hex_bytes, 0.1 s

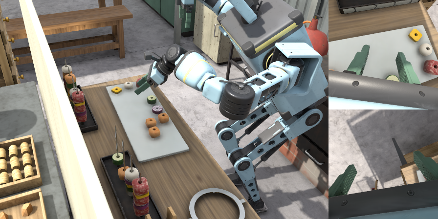R 108 612 1542, 0 100 0, 20 0 -98, 110. L -83 736 1152, -70 71 6, 9 -1 100, 52. Base. Camera 848, 1 59 81, 100 -2 0

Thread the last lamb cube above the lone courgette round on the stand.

8008008008008008000007FE9338497AC7FE855866800800800
